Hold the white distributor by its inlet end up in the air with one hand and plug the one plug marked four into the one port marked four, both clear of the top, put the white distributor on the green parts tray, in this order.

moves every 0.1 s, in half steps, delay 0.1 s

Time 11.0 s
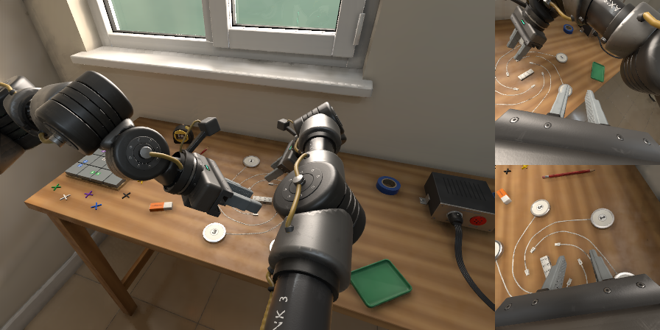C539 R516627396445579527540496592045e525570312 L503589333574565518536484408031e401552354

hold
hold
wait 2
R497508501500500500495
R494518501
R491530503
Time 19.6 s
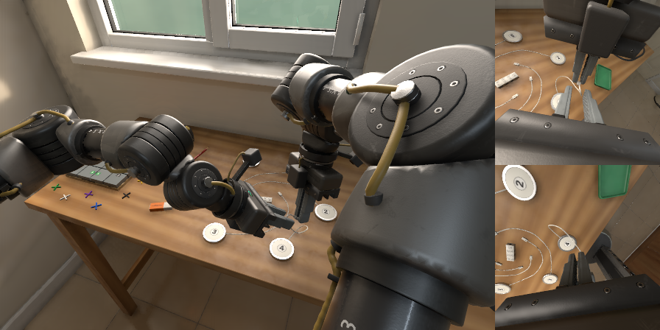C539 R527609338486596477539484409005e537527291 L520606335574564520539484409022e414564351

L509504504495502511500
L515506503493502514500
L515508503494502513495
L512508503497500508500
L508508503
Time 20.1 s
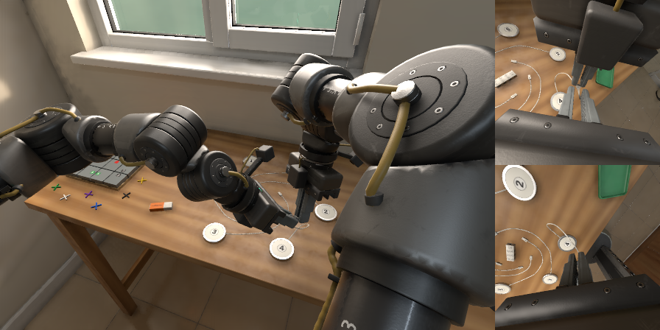C539 R528609338486596477539484409005e537527291 L523607336568572516539484409014e419562347

hold
L502502501500500500500
hold
L500500500500500500486
hold
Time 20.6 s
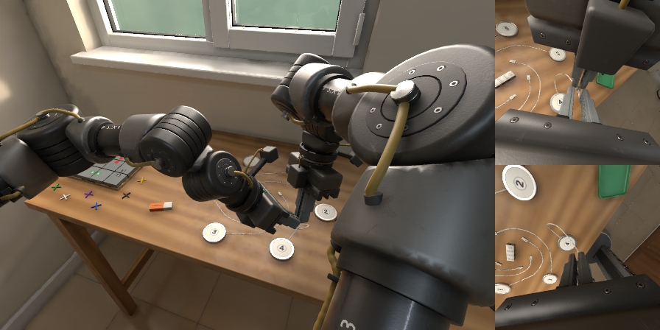C539 R528609338486596477539484409005e537527291 L523608337567572517539484409013e420562347

hold
hold
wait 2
R500500500500500500510
R500500500500500500509
hold
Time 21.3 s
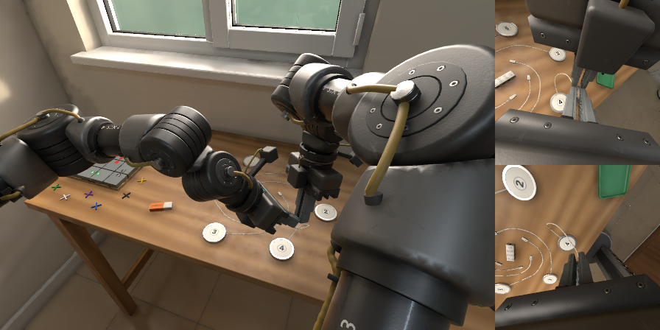C539 R528609338486596477539484409015e537527291 L523608337568572517539484409006e420562347

hold
R500496500500500500504 L498498499
R501488503 L497496498
R503474507500500500512 L494494498
R502460511500502500500 L491490499500502500500
R499462523503506502504 L488488499500506500500
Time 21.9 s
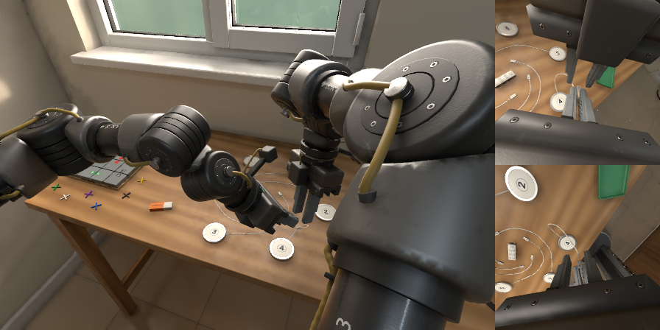C539 R528605339486596477539484409030e533525292 L523607336568572517539484409006e419562347

R493480539508514503500 L484490502501514498500
R488502554510522507500 L484494506503524495500
R482524567512530511500 L483496511504532493500
R477538574513532513500 L481498511503536492500
R478544572512532515500 L481498511502536494500
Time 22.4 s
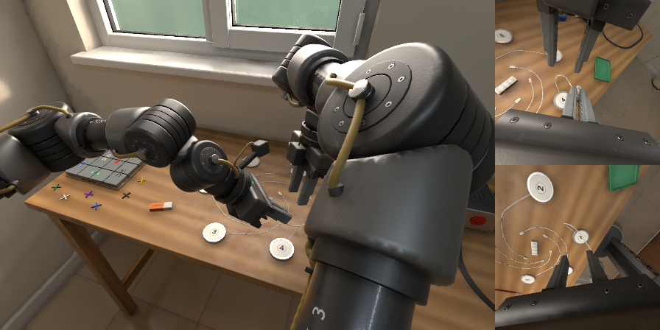C539 R525604352478597488523493403034e533532297 L519605338572569505521486403006e409564353

R477550571511534517500 L482498509503538495500
R477554571508534520500 L482498509504538493500
R478558569506532521503 L481498511504536493500
R476562568503530521500e494572530 L479498510503534492500
R480554556502524518506 L483498508502530494500
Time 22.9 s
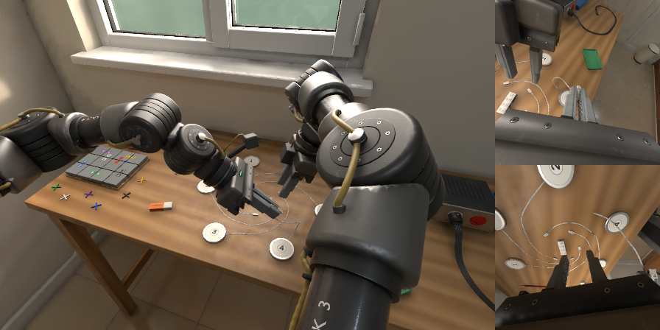C539 R519618370461592502494500400037e533550304 L514605341574565484488489401006e401568357

R486540539503516514500 L487498506502520497500
R492522523502510508500 L493498503501512498500
hold
hold
hold
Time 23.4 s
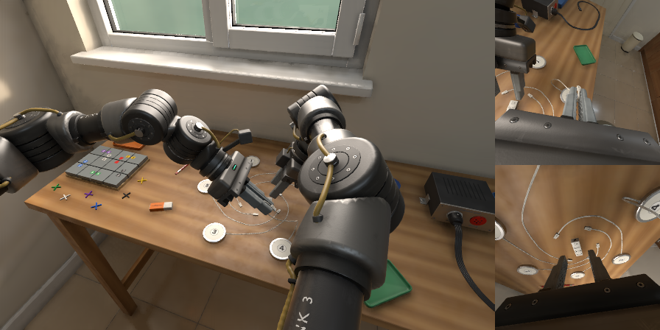C539 R517625377454588507484500401040e532557307 L511604342573564474475490404006e399568358

hold
hold
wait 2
R497510501500500500497
R493520500
R489532502
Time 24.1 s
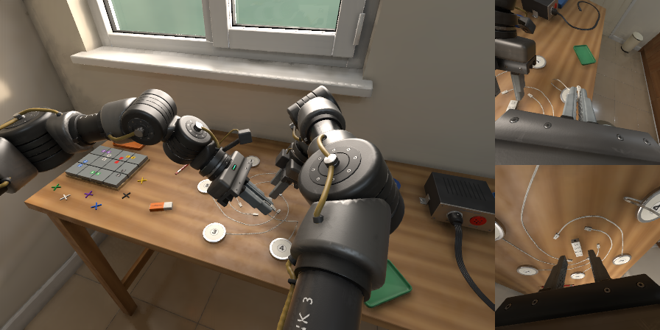C539 R516627377454588507484500401037e532558307 L511604342573564474475490404006e399568358

R488538504502502501493
R489540502
R496534499
R498524499
R500516500
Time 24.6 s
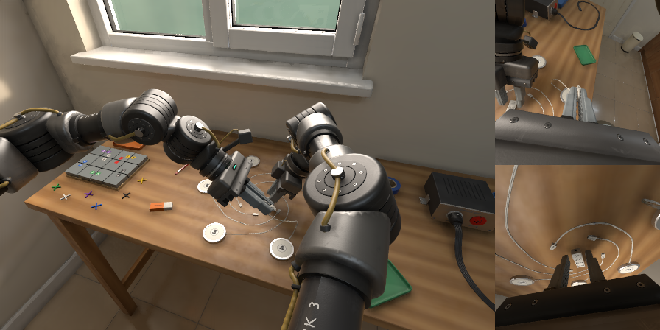C539 R514636378453588508483500401030e534564308 L511604342573564474475490404006e399568358

R499508502
hold
hold
R500498500500500500470
hold
hold
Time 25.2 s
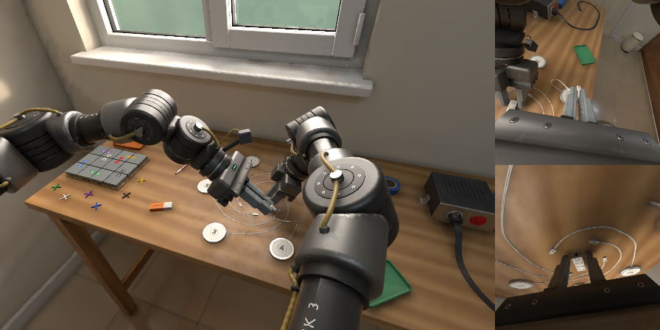C539 R514637378453588508483500401025e534564308 L511604342573564474475490404006e399568358

hold
hold
hold
R500490500 L500500500501504498500
R499476497 L500498500501508498500
R501456496501498498500 L500496500502512494500
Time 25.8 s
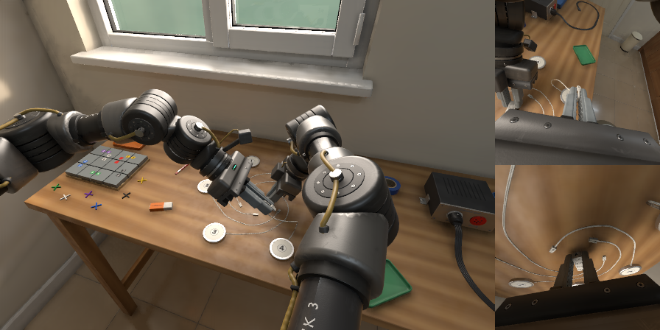C539 R514635378453588508483500401017e534563308 L511605342572563473472491404006e399568358

R503440492503496499500 L503494499502516489500
R506438480507488500500 L502496501503520488500
R511444469512482501500 L502496501502522489500
R517452456519476501500 L503496499501522488500
R519458450522472500500 L503496499502522487500
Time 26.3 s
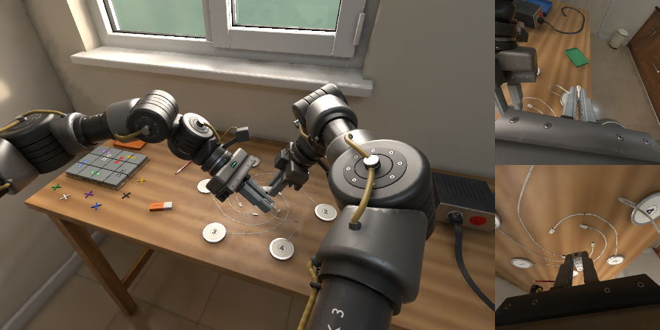C539 R516621372453588511494509401017e543553300 L512603342573557461456496411006e399570358

R518462447522470500500 L502494501502522487500
R517464449522470500500 L501494503503522488500
R517468449522472500500 L501494503503522488500
R518470447523472498500 L502494501503522488500
R518472447523472498500 L503496499502524489500
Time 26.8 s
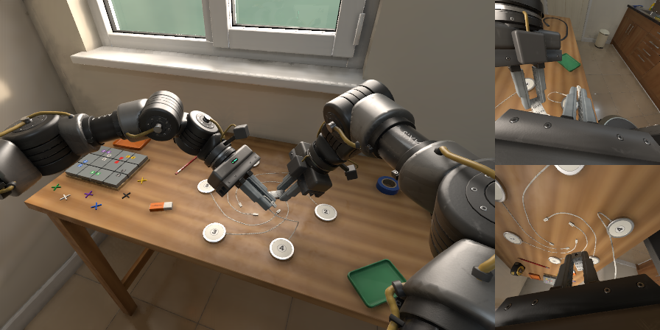C539 R521612359451585516520529406017e560549283 L512602342570550448439504421006e402570357

R518472447524472497500 L502496501502524489500
R521476447522472496500 L500496500502522487500
R520480448522472496500 L499494502502522487500
R517484449522474496500 L499494502503522488500
R517486453522476496500 L501496503502522489500
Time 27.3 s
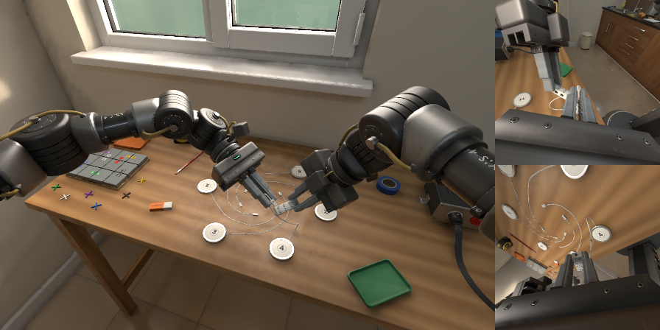C539 R526606345449583521543546422017e571547266 L512601343563544436425513436006e408568354

R516488458518480498500 L500496500502522489500
R512492467514484497500 L499496502502520489500
R507494478509488497500 L499498502501514491500
R503496488507492497500e505494482 L499500502502510494500
R494492501e498490496
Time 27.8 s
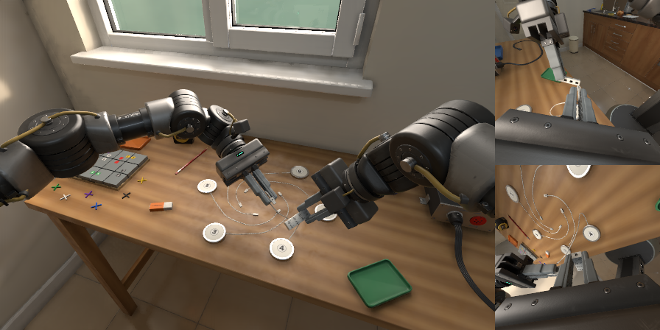C539 R529605338448582525554553435017e575547257 L512600343556540427417520448006e415566350

R487486513
R482482519 L501500498
R480482523 L501502498
R485486519 L502502497
R492492512
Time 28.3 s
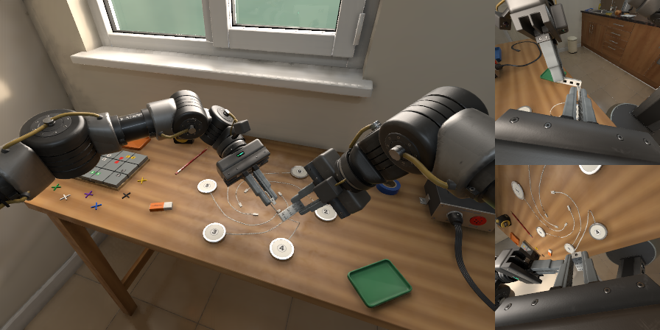C539 R525601342449582525554553435017e572544261 L513601343555540427417521449006e416566350

hold
R498498499
hold
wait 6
L501500498
L503502495503498499500
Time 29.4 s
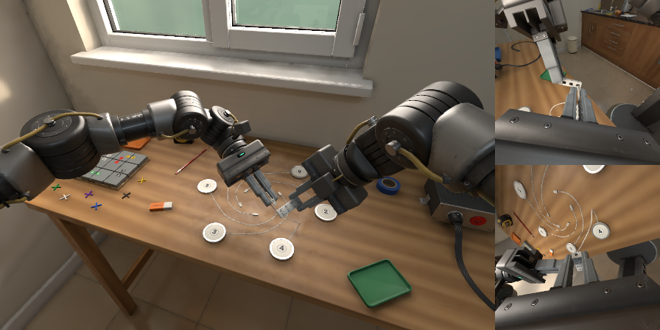C539 R525600342448582525554554435017e572544261 L513600343555540427417521449006e416566350

L504504493504498501500
L503504495
L504504498
L505504496
L503504495
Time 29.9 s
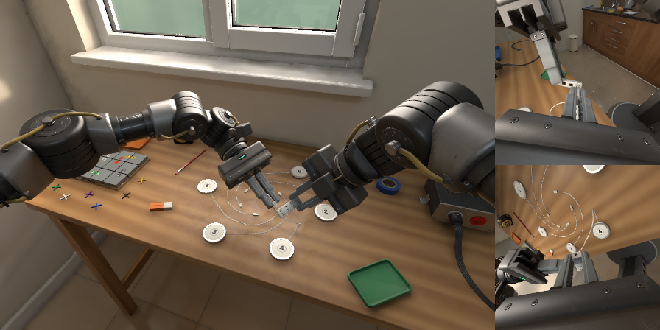C539 R525600342448582525554554435017e572544261 L514602342556542428417522448006e416566350

L503502495
L503502495
L503502495
hold
R498498503
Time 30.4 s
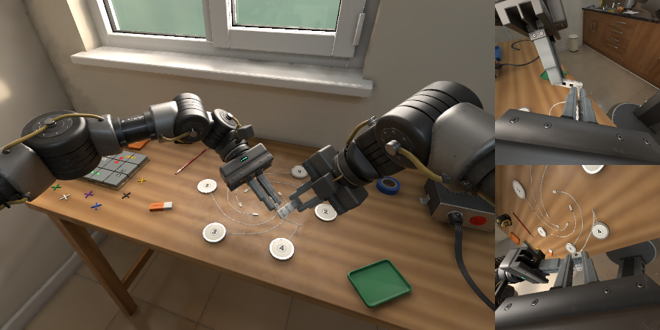C539 R525600342449582524554553435017e572544261 L515602341556542428417522448006e416567350

hold
hold
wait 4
R495496504 L502502494499498497500
L502502494499496497500
R493494507 L503502495501496498500
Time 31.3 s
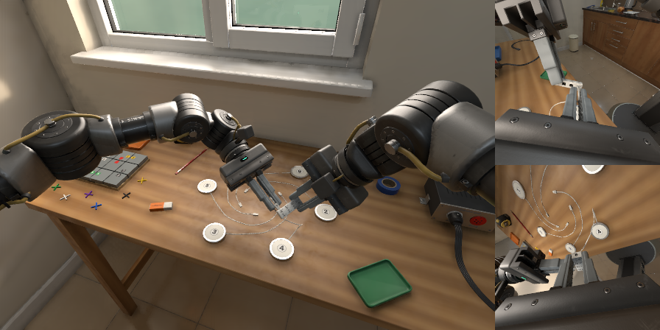C539 R525600342449583524555553435017e572544262 L515602341557541429418522447006e415568351

R492492509 L504502493501498498500
L506504492501498498500
R492492509
R492492509 L506504492501498498500
hold
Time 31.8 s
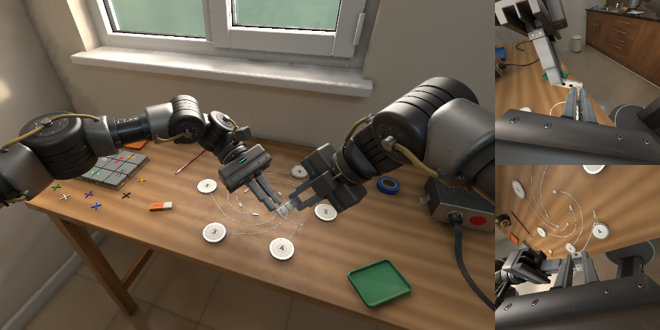C539 R524600343449583523555552435017e571543263 L515602341559541431420524445006e413568352

hold
R496496502 L503502495499502502500
R499498502 L503500495499504502500
R499500502502502504500
hold
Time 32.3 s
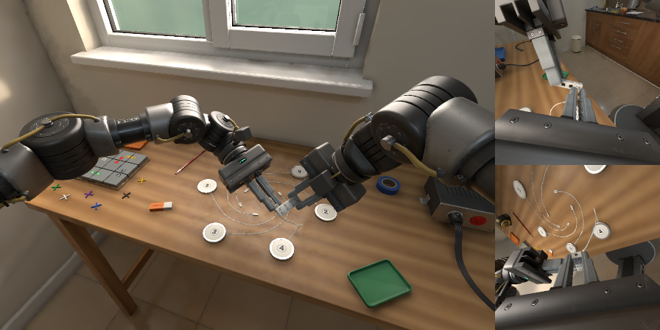C539 R524600343449583524555553435017e572543262 L515602341558541430419523446006e414568351

hold
R496498502
hold
hold
R499500502 L501500498499502502500
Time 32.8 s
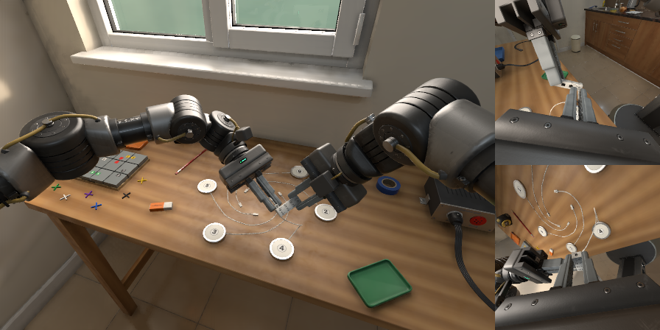C539 R524600343449582524554553435017e572544262 L515602340558541430419523446006e414568351

R500502500 L500500500499504502500
R501502498
R502502497 L501500498499502502500
hold
L497498501
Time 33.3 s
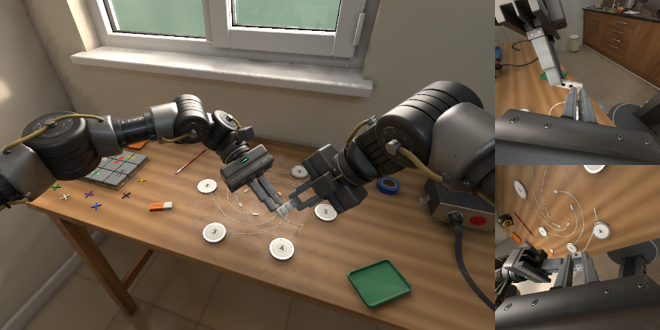C539 R525600343448582525554554435017e572544261 L515602340556542428417521448006e417567350

hold
hold
hold
L500498500500500500510
hold
hold
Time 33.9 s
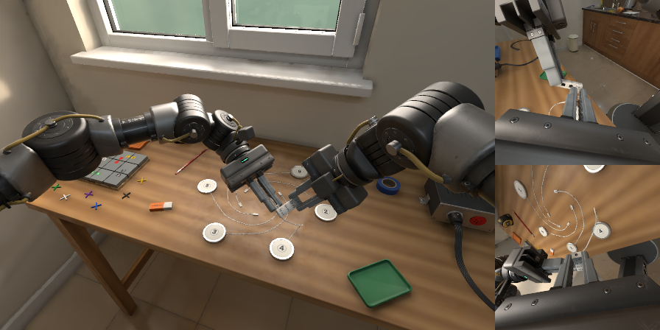C539 R525600342448582525553554435017e572544261 L515602340556542428417521448012e417567350

hold
L495498504500500500504
L491492511
R500500500 L481480521500500500512
L471468533
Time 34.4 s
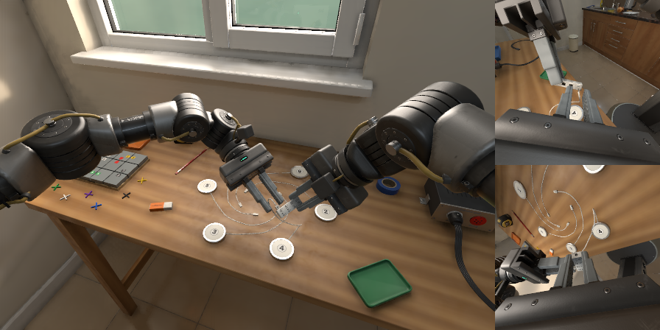C539 R525600342448582525554554435017e572544261 L514601342556542428417521448027e415566350

R511502495496504499500 L461460544500500500509
R524506489490510501500 L459458547
R541514482486516500500 L462456547500500500503
R554520476480522501500 L466456544
R565524471476524501500 L467456543
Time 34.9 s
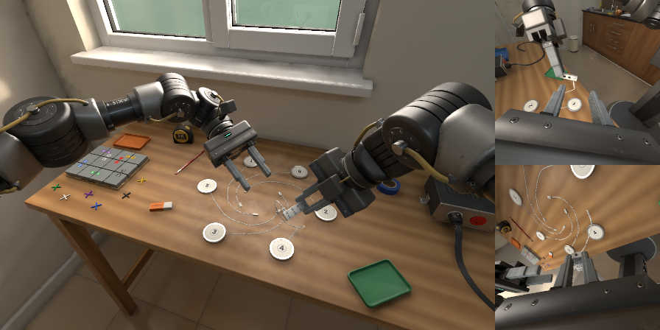C539 R531602340450584523548548427017e573545259 L504591353556542429417522448044e411558351

R568528471473526501500 L465456542
R565530471474526499500 L466456540500500500505
R565534471476526501500e502500497 L469458539e511484491
R566538469474526502500 L473464533
R566540469474526502500 L483474522
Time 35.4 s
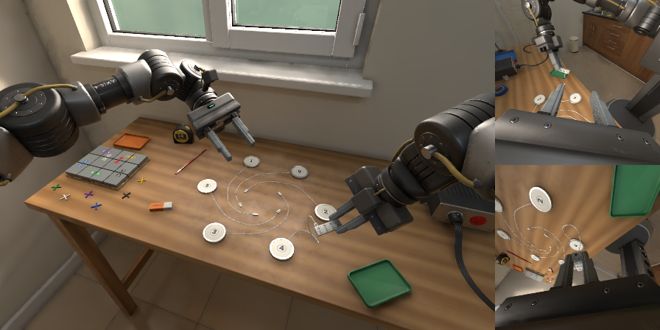C539 R548610332453587514528530409017e574546258 L496580364556542429418521448049e411553350

R565542471474526502500 L489486512
R565546471474526502500
R565550471474526502500
R563550470474526502500
R553544475480520501500
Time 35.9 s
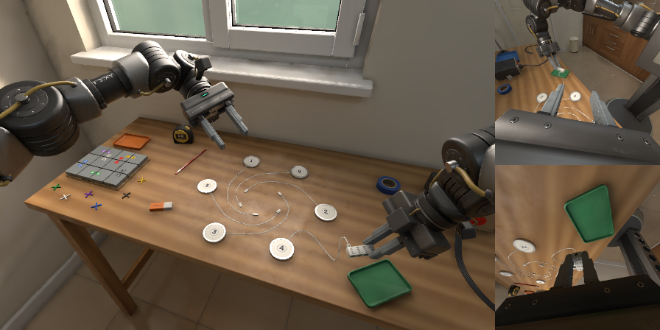C539 R565622325453588506504509400017e574551263 L494577366556542429417521448049e412553350

R537530484486514500500
R521518490490508501500e492500516
hold
hold
hold
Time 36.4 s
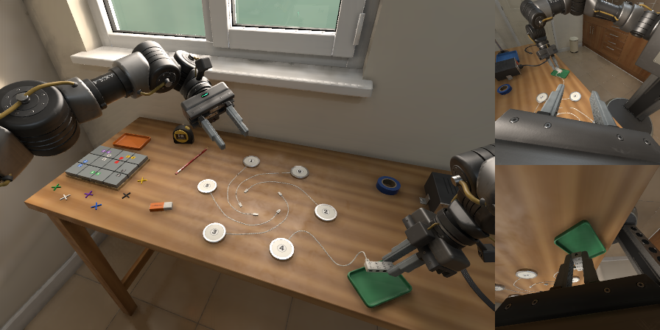C539 R572628321452588501495499400017e572551266 L494577366556542429417521448049e412553350

hold
R499508494
R496516488
R495524482
R495528482
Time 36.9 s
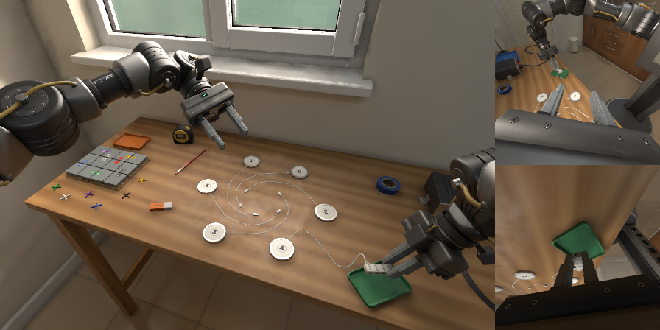C539 R572630320452588501495499400017e574553264 L494577366556542429417521448049e412553350

R498526484
R498520489
R498512492
R500510493500500500511
hold
